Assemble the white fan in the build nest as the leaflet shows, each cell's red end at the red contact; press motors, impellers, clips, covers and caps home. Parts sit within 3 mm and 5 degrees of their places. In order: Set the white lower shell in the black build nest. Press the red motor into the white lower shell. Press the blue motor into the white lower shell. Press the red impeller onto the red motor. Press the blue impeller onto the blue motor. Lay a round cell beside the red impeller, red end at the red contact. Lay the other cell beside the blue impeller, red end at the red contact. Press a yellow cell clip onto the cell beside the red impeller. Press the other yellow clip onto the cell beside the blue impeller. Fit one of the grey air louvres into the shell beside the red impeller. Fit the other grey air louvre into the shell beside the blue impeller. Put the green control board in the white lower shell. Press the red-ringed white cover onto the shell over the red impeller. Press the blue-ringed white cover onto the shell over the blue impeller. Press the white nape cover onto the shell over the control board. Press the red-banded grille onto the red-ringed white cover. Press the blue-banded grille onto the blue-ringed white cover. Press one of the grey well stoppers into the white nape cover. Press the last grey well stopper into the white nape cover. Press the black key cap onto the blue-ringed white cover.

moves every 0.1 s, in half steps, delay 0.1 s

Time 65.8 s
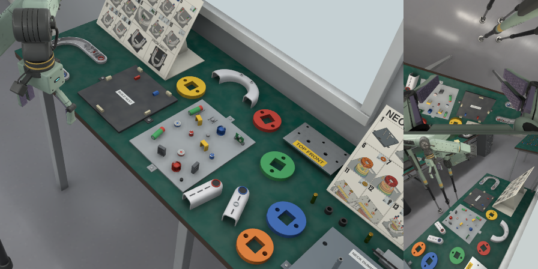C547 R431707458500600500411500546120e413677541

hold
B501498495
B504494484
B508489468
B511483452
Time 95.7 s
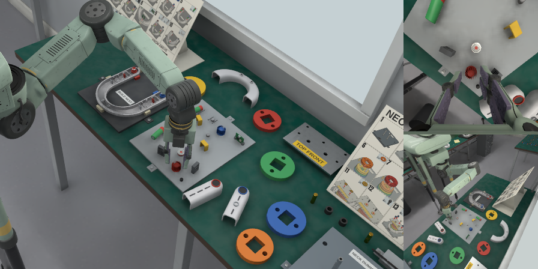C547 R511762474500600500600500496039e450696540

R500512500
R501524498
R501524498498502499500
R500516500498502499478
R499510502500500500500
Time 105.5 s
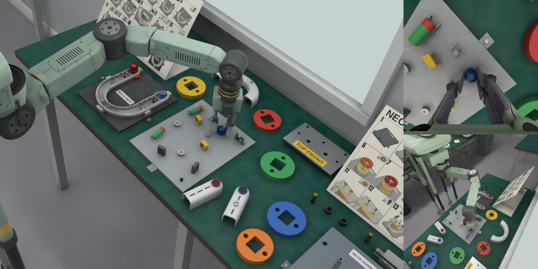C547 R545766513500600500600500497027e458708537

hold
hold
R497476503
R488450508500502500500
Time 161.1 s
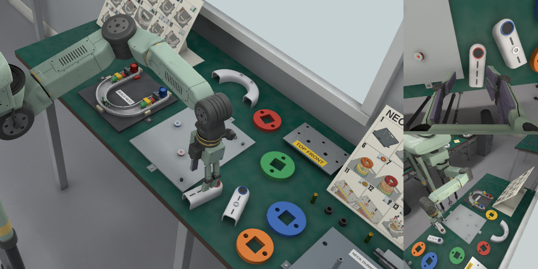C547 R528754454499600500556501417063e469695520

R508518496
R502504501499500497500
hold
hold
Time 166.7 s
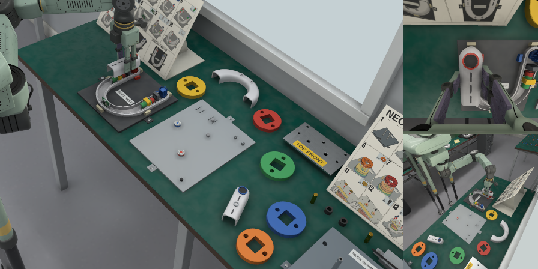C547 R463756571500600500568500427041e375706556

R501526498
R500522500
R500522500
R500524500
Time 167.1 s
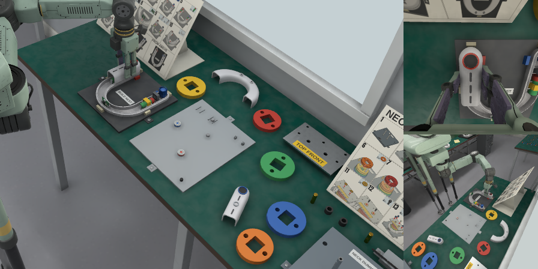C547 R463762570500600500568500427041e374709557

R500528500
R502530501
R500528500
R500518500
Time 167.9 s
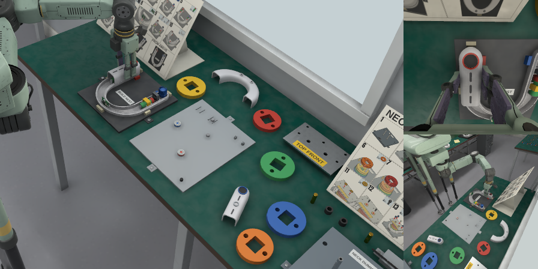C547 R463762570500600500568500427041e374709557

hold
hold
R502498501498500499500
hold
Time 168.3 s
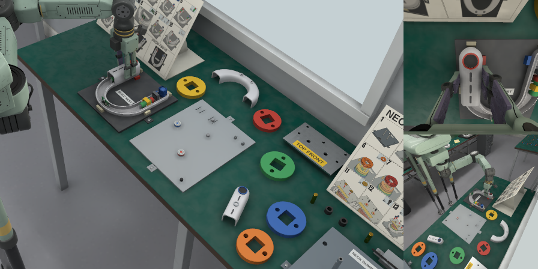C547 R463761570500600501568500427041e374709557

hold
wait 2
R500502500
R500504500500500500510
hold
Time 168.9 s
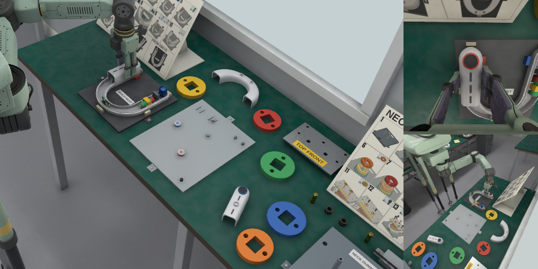C547 R464762570500600500568500427042e374709557

R500502500
hold
hold
hold
R500474500
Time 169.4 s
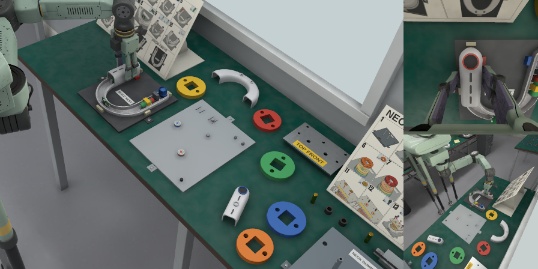C547 R464762571500600500568500427051e374709557

R501444496
R510414484500498500500e514462497
R523406466500496500500e527456497
R547424436500494500500
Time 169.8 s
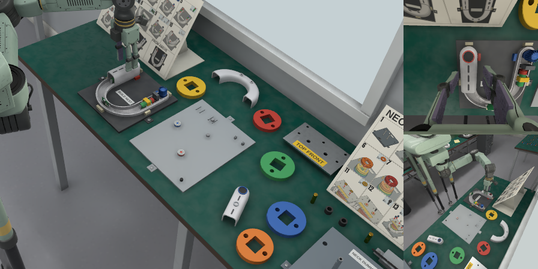C547 R464752569501600500568500427051e375704556

R565456409500492500500
R575482394499492502500
R579494390497492501500
R579500390498492499500
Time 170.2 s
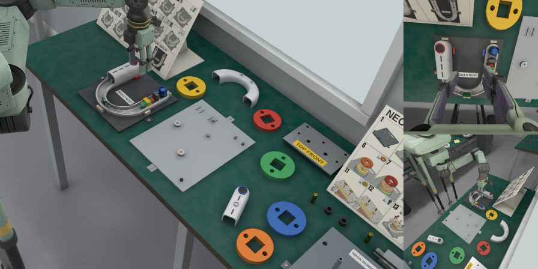C547 R478740549500600501572500431051e387696556

R577500390500490500500
R577500390500490500500
R579500390498490499500e600484484
R578500392499490497500e603488476
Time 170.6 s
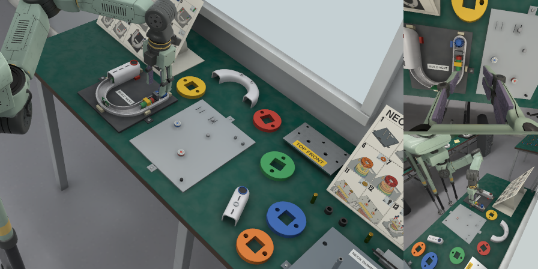C547 R495740526500600501577501436051e407690555

R577502394501490498500e605492470
R579500390499490497500e614514468
R579500390498490499500e613516461
R576502392498490499500e607506448
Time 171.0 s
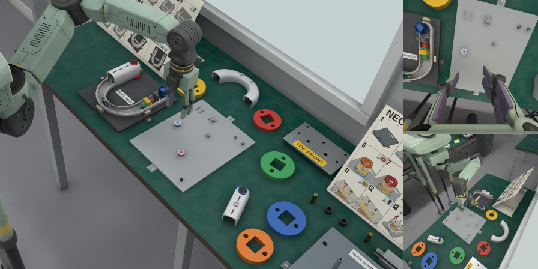C547 R511740504500600500582500442051e430689549

R576500392500490500503e601494435
R575500394501490498500e595494426
R578500392501490498500e591498421
R577500394499490497500
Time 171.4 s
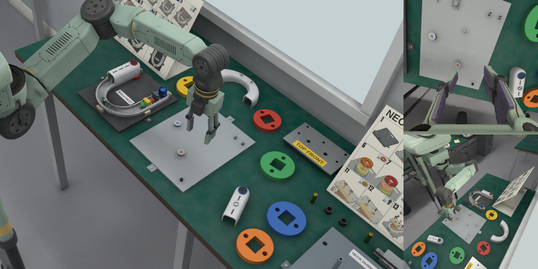C547 R526740483499600500585501448054e453689535

R577500394499492497500
R578506392499492497500
R577516394501492498500
R569542404501492498500
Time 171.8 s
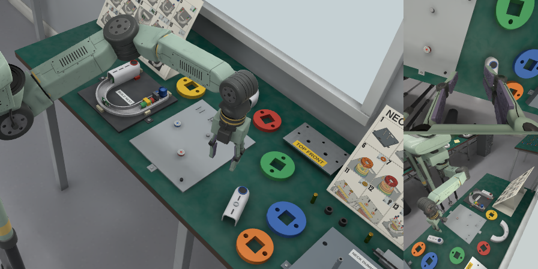C547 R542741461500600500589500454054e470690515

R559566421501492498500
R539580452
R519576477499496497500
R505550498
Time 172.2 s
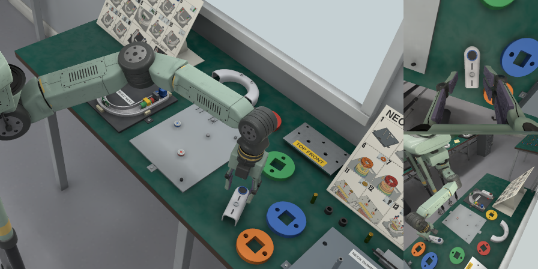C547 R554755443499600501591501459054e481697497

R501522503
hold
R502502501
hold
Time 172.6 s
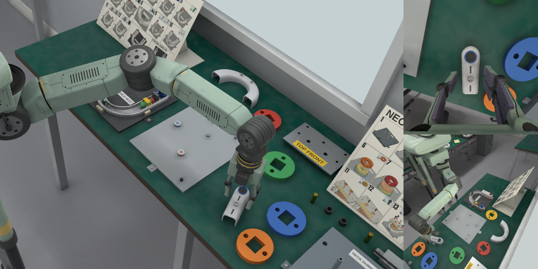C547 R554759443500600500591500459054e482700497

hold
R499514502
R499530502
R499536502500498500500
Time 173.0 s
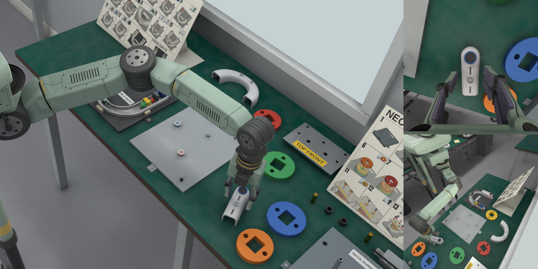C547 R554761443500600500591500459054e482701498

R498532499
R500524500
R500518500500500500477
R500508500500502500500
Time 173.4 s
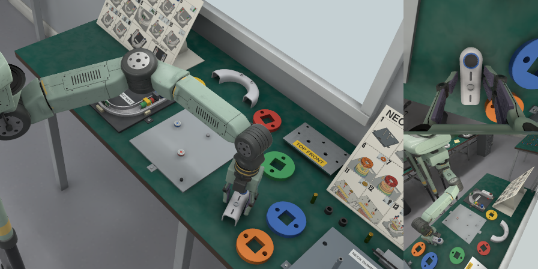C547 R554767443500600500592500460054e483704499

hold
R500500500500502500500
hold
hold
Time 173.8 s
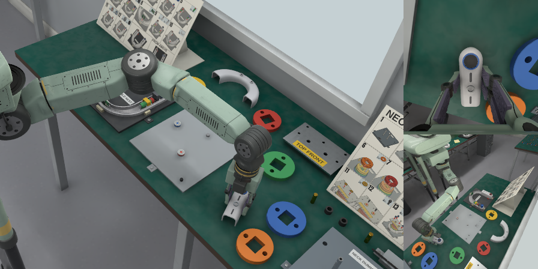C547 R554768443500600500591500459042e483704499

hold
hold
R499472502
R495444509500502500500
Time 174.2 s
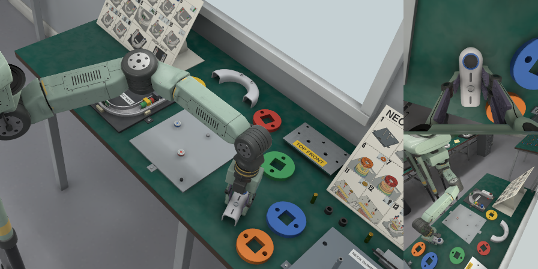C547 R554768443500600500591500459041e483705499

R477420532500506500500
R459416559500510500500
R443438590499510502500
R433466607499512502500
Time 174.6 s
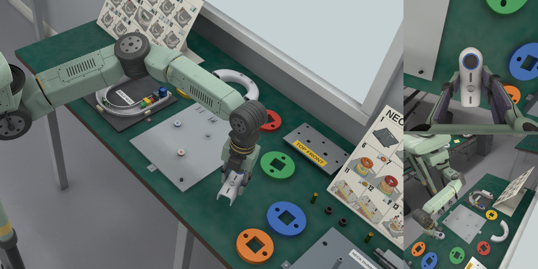C547 R548752452501600500589499454041e478697505

R427490616499512502500
R426498615501512503500e420498603
R422500618501514503500
R426500615499514502500
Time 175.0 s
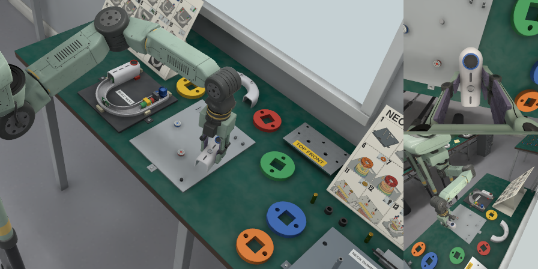C547 R533749476501600500585499447041e462693527

R426502615499514502500
R423502617501514503500
R422500618501514503500
R425500617499514502500
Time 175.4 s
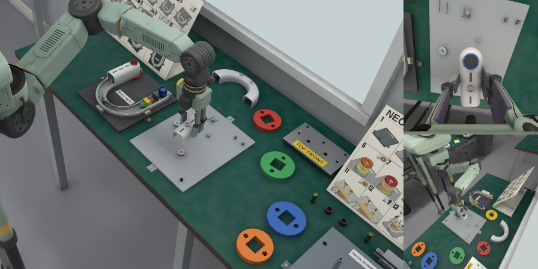C547 R517749500501600500579499438041e442693544

R424502619499514502500
R426502615501512503500e398522539
R426502615501512503500e399522531
R427508612501510503500
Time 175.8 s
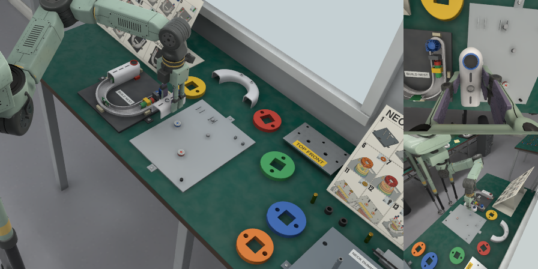C547 R504749521501600500573499432041e419696555

R440518593500508500500
R459526566500506500500
R479522533
R493512512
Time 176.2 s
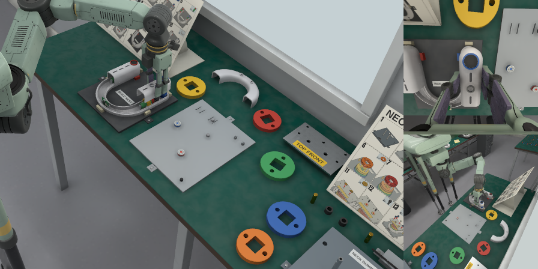C547 R490753542500600499568499427041e402701558

hold
hold
hold
R501516498
R501530498501500498500
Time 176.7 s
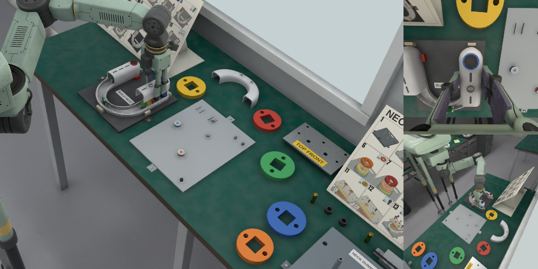C547 R490754542500600500568500427041e401701559

R500532500
R500526500
R500522500
R500522500
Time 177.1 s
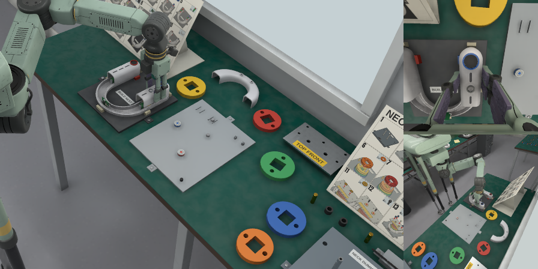C547 R490759542501600500568500427041e401704559

R500524500
R500528500
R500528500
hold
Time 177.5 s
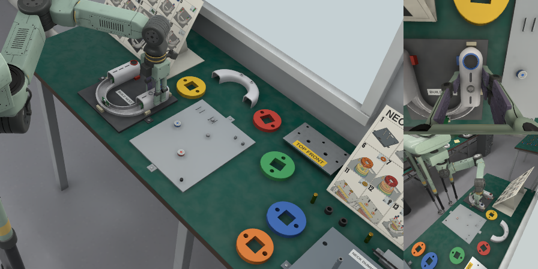C547 R490762542501600500568500427041e401705560

R500518500
R499508502
R499500502
R500494500
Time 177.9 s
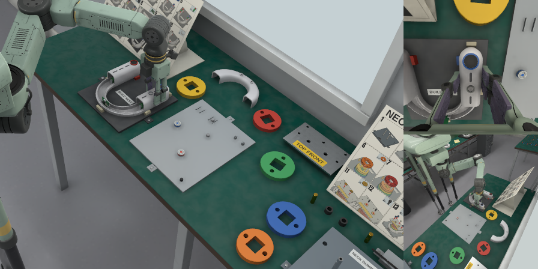C547 R490762542501600500568500427041e401705559

hold
hold
hold
hold
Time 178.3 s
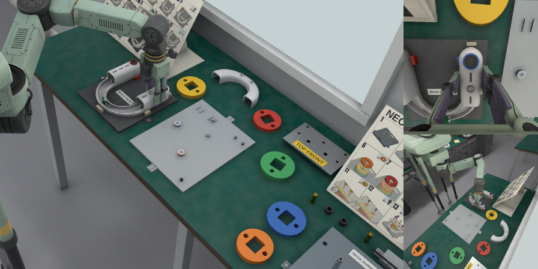C547 R490762542501600500568499427041e401705559

hold
R500500500
R500502500502500501510
R500502500
hold
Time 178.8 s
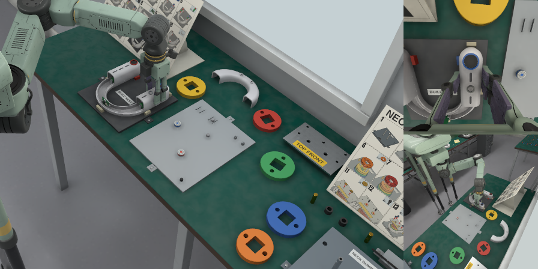C547 R490762542501600500569499427041e401705559

hold
hold
hold
hold
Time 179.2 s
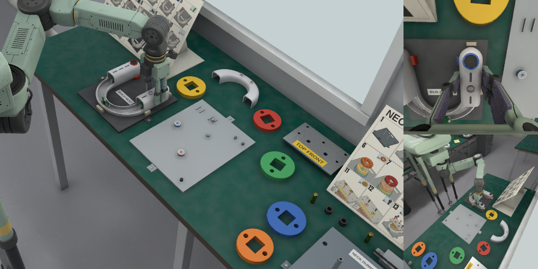C547 R490762542501600500569500427044e401705559

hold
hold
hold
R500470500
R500436500
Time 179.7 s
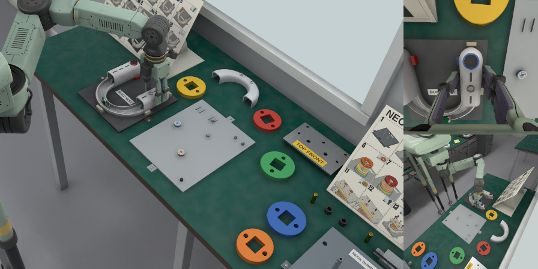C547 R490762542501600501568500427051e401705559

R500412500
R500416500
R500440500
R500474500
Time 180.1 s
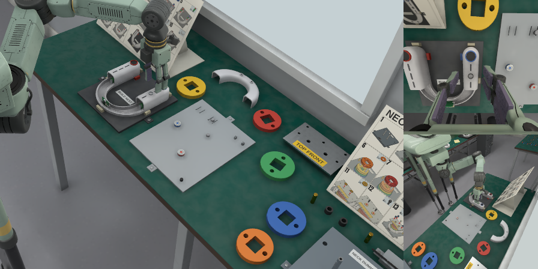C547 R490746542501600501568500427051e401697557

hold
hold
hold
hold
B504496500
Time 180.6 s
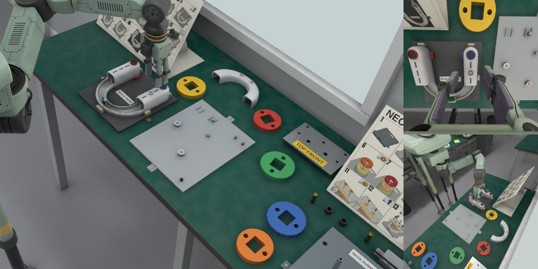C547 R490743542501600501568500427051e401695557

B511487500
B520478500
B527470500
B532465500
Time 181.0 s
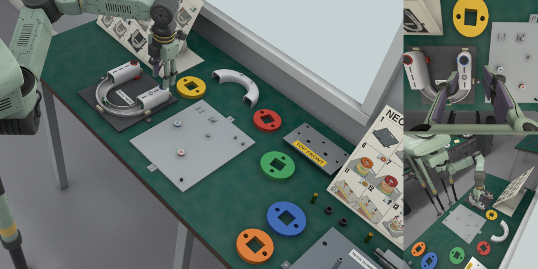C547 R498743541501600501568500427051e407695556

B534463500
B534463500
B530466500
B525472500
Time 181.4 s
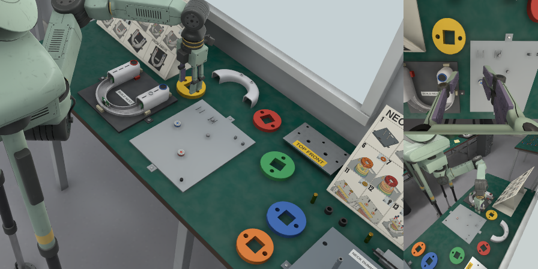C547 R519743538501600501568500427051e428695553

B518480500
B511489500
hold
hold
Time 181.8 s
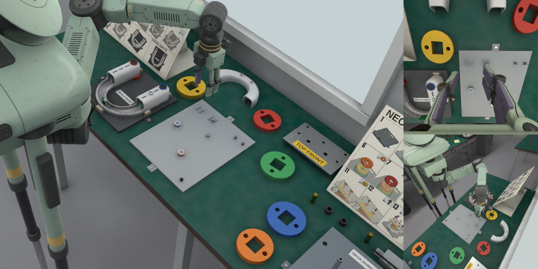C547 R530743536501600501568500427051e441695551

hold
hold
hold
hold
R518504520500484500500
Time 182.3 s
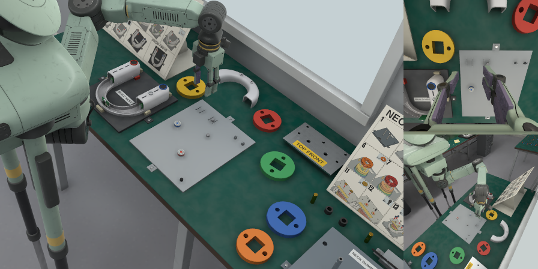C547 R529743536501600501568500427051e440695551

R540510541500466500497
R563514560500444500500
R576516573500426500495
R579516576500416500500
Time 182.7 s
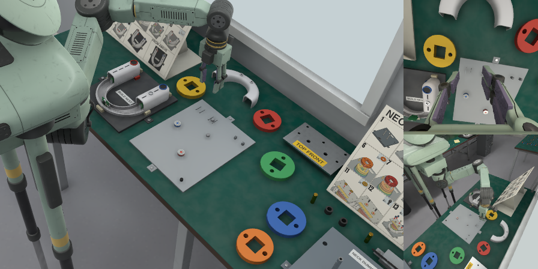C547 R536745544501600500583500444048e447695551

R577518575500412500500
R573518574503410499500
R572518571503412499500
R577522575501412498500
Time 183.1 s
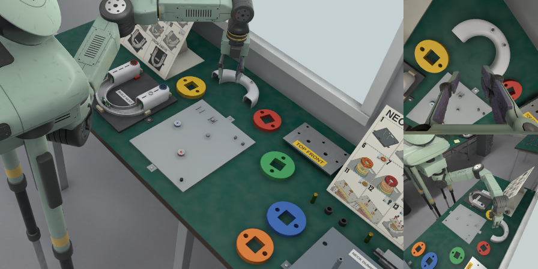C547 R551748557499600500600500495045e463696548

R577530573501416498497
R564544562503430499497
R544548544503450499500
R523536524503472499500
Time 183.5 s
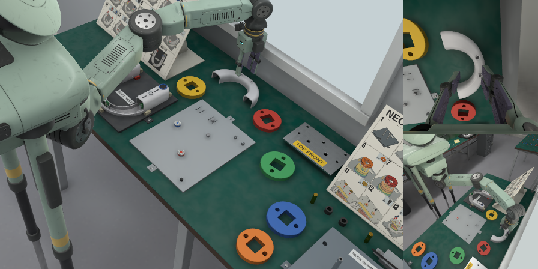C547 R567755574500600499582501558045e484702540

R509518510503490499497
hold
R500500500
hold
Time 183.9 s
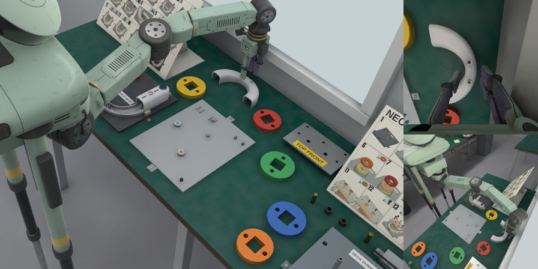C547 R570760577500600500574500568042e489706537

hold
hold
hold
R500516500
R499532502500502500500
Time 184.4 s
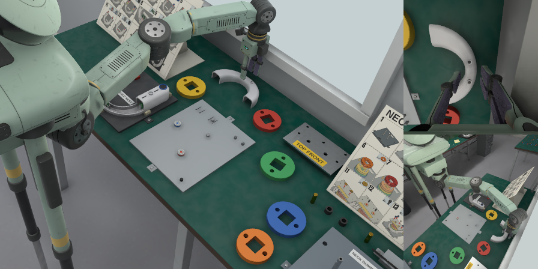C547 R570760577500600500574500567042e489706538

R499540502
R499534502
R498526499
R500518500498500499478
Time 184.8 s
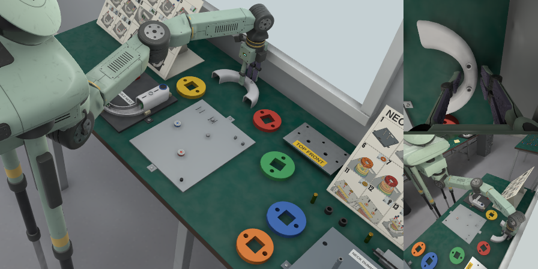C547 R570767577500600500574500567042e488709539

R500510500498498499500
R501504498500498500500
hold
hold
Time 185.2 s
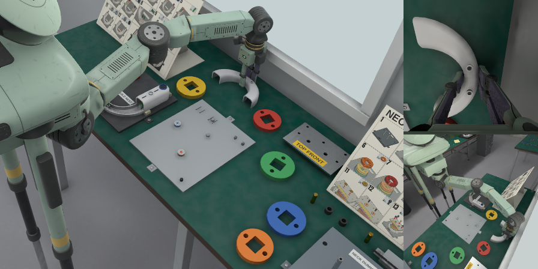C547 R570769577500600500574500567031e488710539

hold
R500474500500508500500
R494446498500518500500
R474416490500538500500
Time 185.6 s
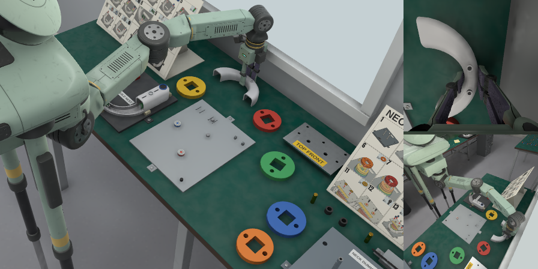C547 R570766577500600500576500565028e488709539

R446408480500556500500
R415424471500570500500
R392452462499580502500
R383478459497584501500e368482541
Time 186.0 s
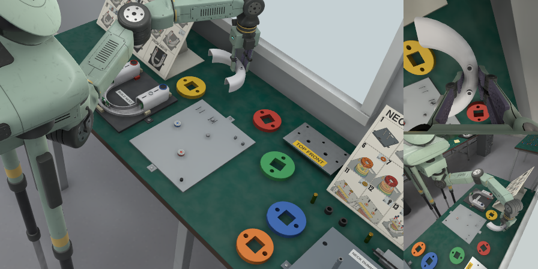C547 R557749572501600501596499528029e474699544

R384492457497584503500e371498531
R387500459497584503500
R389502459497586501500
R393502461497586501500
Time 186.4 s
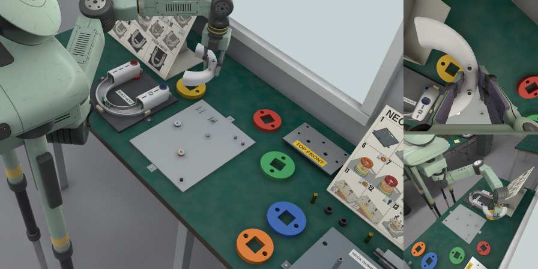C547 R536748564501600501597500475029e447696551

R395500461499584502500
R397500462499584502500
R397500462499584502500
R393502461497586503500
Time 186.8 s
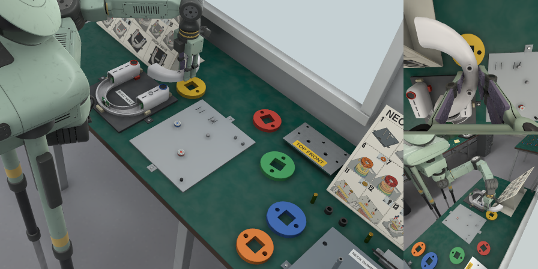C547 R511748555501600501559500419029e424698551

R393502461497584501500e401516474
R393500461499584502500e396508464
R389500459499584502500e393496450
R386500458497584501500e391498438
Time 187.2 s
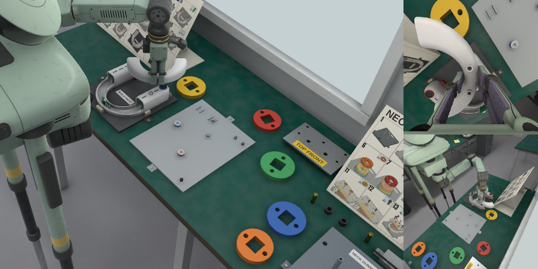C547 R489748547501600501501501400029e402702546

R378502455497584501500e383506425
R374504454499580502500e383512412
R382508456499572502500e392506400
R407516464497556501500e417516414
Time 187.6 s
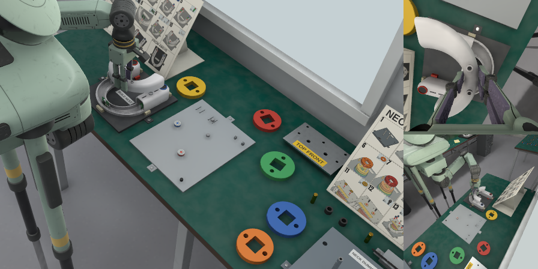C547 R464748538501600501446501416029e378703530

R431524473497540501500e440516431
R462522486499522502500e467500456
R487512495e489482477
Re499484491
